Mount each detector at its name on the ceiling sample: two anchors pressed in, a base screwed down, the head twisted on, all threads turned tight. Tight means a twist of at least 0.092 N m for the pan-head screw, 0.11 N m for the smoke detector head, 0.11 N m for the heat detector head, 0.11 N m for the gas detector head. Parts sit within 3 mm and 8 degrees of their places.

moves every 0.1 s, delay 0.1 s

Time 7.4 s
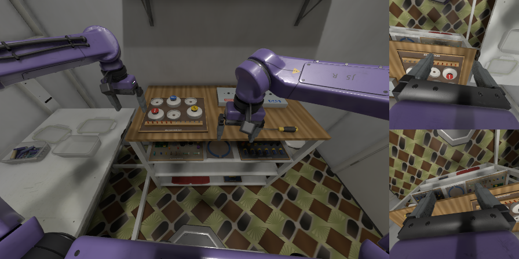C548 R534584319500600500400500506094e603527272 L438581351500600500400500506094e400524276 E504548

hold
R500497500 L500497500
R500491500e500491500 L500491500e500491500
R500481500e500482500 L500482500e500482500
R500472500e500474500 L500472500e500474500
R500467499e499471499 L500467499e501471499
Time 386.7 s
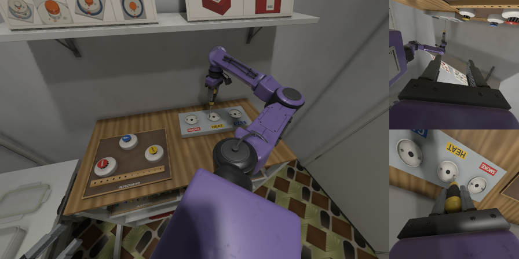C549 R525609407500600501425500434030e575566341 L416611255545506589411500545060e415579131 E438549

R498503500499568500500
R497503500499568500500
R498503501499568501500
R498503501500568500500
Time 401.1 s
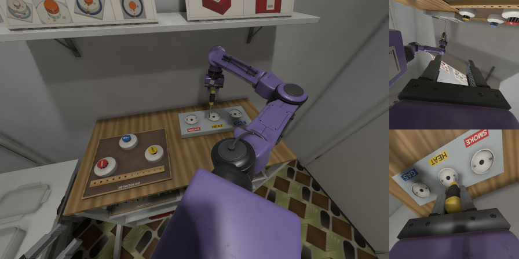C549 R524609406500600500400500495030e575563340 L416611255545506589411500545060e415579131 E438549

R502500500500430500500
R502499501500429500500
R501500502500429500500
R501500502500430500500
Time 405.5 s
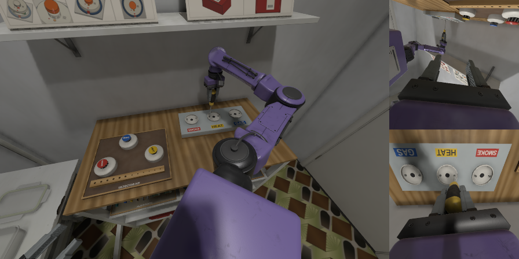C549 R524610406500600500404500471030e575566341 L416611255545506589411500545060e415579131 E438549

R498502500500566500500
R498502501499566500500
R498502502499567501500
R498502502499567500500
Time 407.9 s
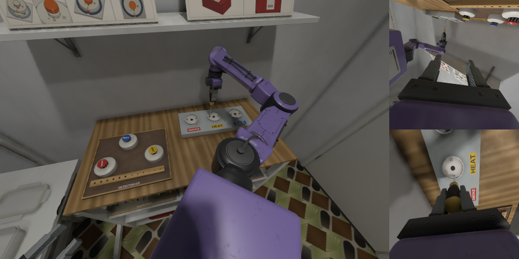C549 R525609407500600500530500405030e574572342 L416611255545506589411500545060e415579131 E438549

R498500501501430500500
R498500501500429500500
R498499500500429500500
R498500500500430500500
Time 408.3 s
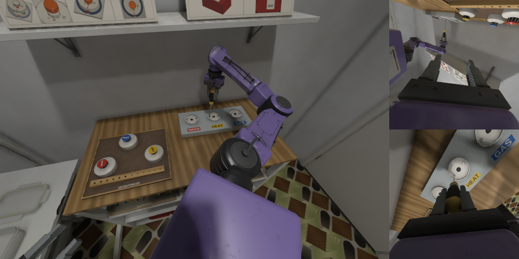C549 R524609408500600500590500457030e573576343 L416611255545506589411501545060e415579131 E438549

R498500500500430500500
R498500500500430500500
R498500499500433500500
R498501499500452500500
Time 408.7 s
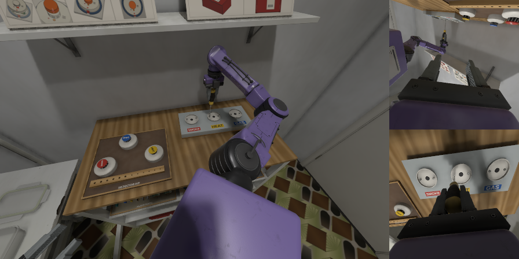C549 R524610408500600500593500536030e571580344 L416611255545506589411500545060e415579131 E438549

R499503499500478500500
R500503500500514500500
R502503500500542500500
R502503501500561501500
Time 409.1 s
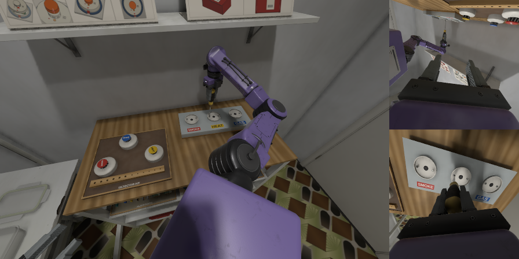C549 R523610408500600501584499554030e571581344 L416611255545506589411500545060e415579131 E438549

R503502501499564501500
R502502501499548500500
hold
hold
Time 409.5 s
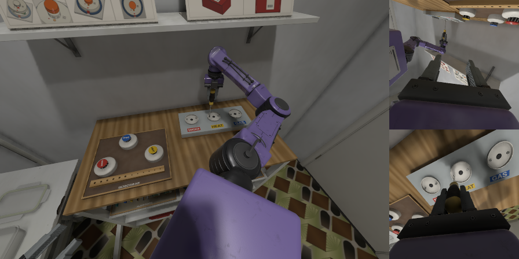C549 R524610408500600500600500493030e572579343 L416611255545506589411500545060e415579131 E438549

hold
hold
R501502500500522500500
R502502499500543500500
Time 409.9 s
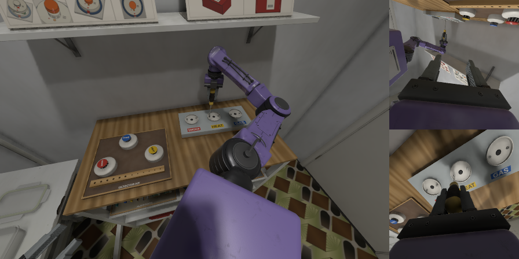C549 R524610408500600500599500489030e572578343 L416611255545506589411500545060e415579131 E438549

R502502499500560500500
R502502499499565500500
R502502499499567500500
R501502499499567500500
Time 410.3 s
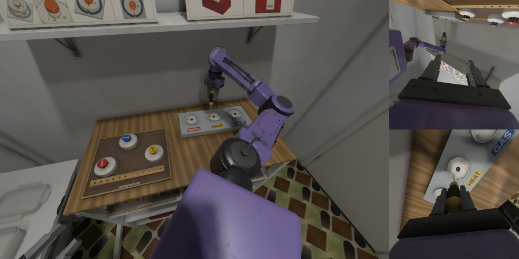C549 R525610408500600501573501432030e573576343 L416611255545506589411500545060e415579131 E438549

R501502498499567500500
R501502498499567500500
R500502498499567500500e502493499
R500502498499567500500
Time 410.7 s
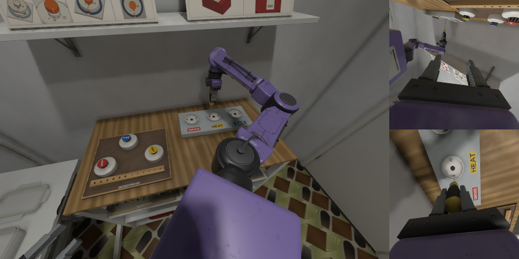C549 R525610407500600501505501400030e575572342 L416611255545506589411500545060e415579131 E438549

R499502498499566500500
R499502498499566500500
R499502498499566500500
R498502499499567500500
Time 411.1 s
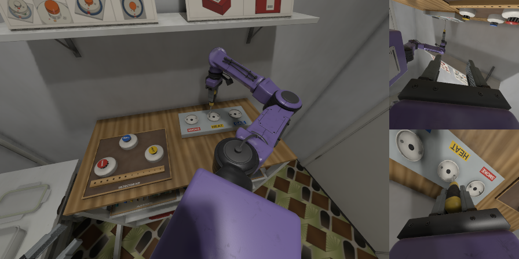C549 R525611407500600501435501424030e575570341 L416611255545506589411500545060e415579131 E438549

R498502499499567501500
R498502499499567500500
R498502500499566500500
R498502500499566500500
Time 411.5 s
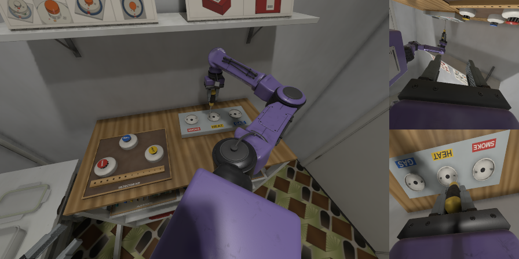C549 R524611406500600501400500490030e575566340 L416611255545506589411500545060e415579131 E438549

R498502501499566500500
R498502501500567500500
R498502501500567500500
R499501502500562500500
